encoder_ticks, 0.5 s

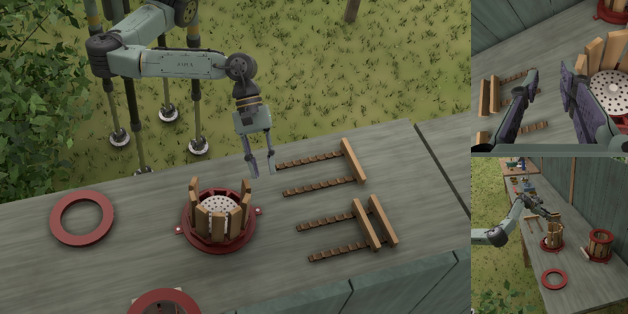R joints 67 103 -75 107 61 -74 -91, 860 -152 1010, 75 -25 -61, -53 -78 -33, 30. Torso joints 578. Base. Camera 1361 -658 2058, -44 37 -82, 59 81 5
2808,3223,1191,3261,2738,1202,1008,30,578,0,0,2048

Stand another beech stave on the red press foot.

2614,3140,1220,3132,2682,1081,1566,30,578,0,0,2048
